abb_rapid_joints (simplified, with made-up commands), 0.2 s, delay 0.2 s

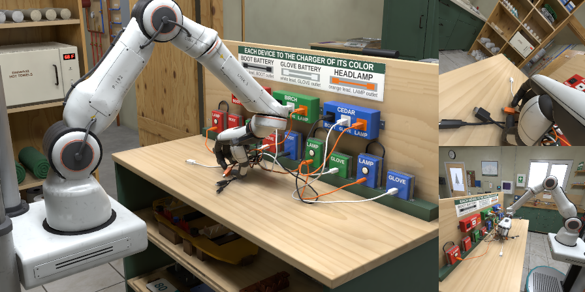R joints 10 32 104 -100 -78 64, 584 104 12, 9 24 -97, -3 97 24, 12, tips 24 43 154, 25 91 157, 9 62 105, -14 57 93, -31 55 85. Torso joints 517. Base. Camera -312 -1111 570, 55 78 -30, 81 -58 -2
MoveAbsJ [9.5,32.2,104.4,-99.8,-78.3,63.5], v10, fine, tool0;
g_MoveTo 12.4;
Set_thumb [24.4,42.7,154.4];
Set_index [24.9,90.9,156.7];
Set_middle [8.8,61.9,105.4];
Set_ring [-13.8,56.6,93.4];
Set_little [-30.6,55.4,84.8];
Set_torso [516.6];
Set_base [0.0,0.0,0.0];

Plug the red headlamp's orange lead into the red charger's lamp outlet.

MoveAbsJ [9.5,32.2,104.4,-99.8,-78.2,63.4], v10, fine, tool0;
g_MoveTo 4.5;
Set_thumb [24.4,46.7,154.4];
Set_index [25.9,83.4,156.8];
Set_middle [9.2,61.8,105.1];
Set_ring [-13.9,56.8,93.2];
Set_little [-30.4,55.4,85.0];
Set_base [0.0,-0.1,0.0];
